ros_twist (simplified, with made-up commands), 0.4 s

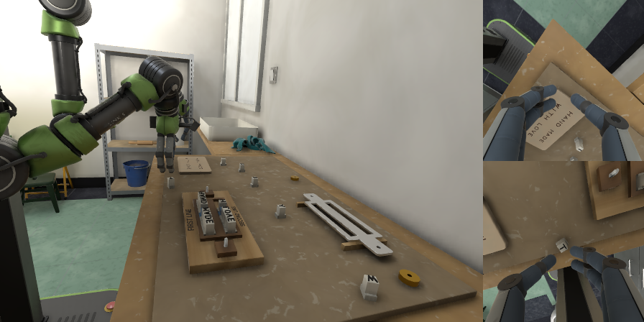R 370 -38 877, 0 -5 -100, -19 -98 5, 21, tips 0 -20 145, 12 18 147, -12 18 147. L 407 289 896, 0 -1 -100, 83 56 0, 21, tips 0 20 146, 12 -19 147, -12 -18 147. Base. Camera 380 -706 1080, 28 92 -27, 96 -27 7

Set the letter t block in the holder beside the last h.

right_twist: {linear: {x: 0.000, y: 0.001, z: -0.014}, angular: {x: 0.00, y: 0.01, z: 0.00}}
right_gripper: {position: 0.021}
right_thumb: {thumb_x: 0.000, thumb_y: 0.000, thumb_z: 0.000}
right_index: {index_x: 0.000, index_y: 0.000, index_z: 0.000}
right_middle: {middle_x: 0.000, middle_y: 0.000, middle_z: 0.000}
left_twist: {linear: {x: 0.000, y: 0.000, z: 0.000}, angular: {x: 0.00, y: 0.00, z: 0.00}}
left_gripper: {position: 0.021}
left_thumb: {thumb_x: 0.000, thumb_y: 0.000, thumb_z: 0.000}
left_index: {index_x: 0.000, index_y: 0.000, index_z: 0.000}
left_middle: {middle_x: 0.000, middle_y: 0.000, middle_z: 0.000}
cmd_vel: {linear: {x: 0.000, y: 0.000}, angular: {z: 0.000}}
